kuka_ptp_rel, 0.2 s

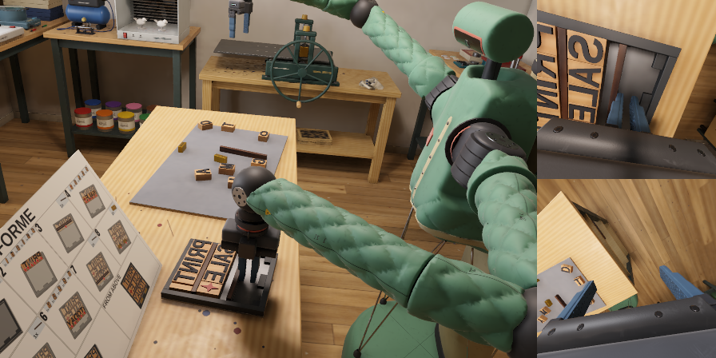R joints 123 52 -110 75 -72 101 -146, 857 -498 300, 0 0 -100, -22 -98 0, 110. L joints 102 88 -100 120 91 -90 -58, 576 549 19, 1 0 -100, -100 0 -1, 13. Torso joints 528. Base. Camera 456 1272 652, 11 -87 -48, -98 -17 8

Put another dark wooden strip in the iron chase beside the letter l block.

L: PTP_REL {A1 -0.27, A2 -0.77, A3 0.08, A4 -0.88, A5 0.02, A6 0.23, A7 -0.12}
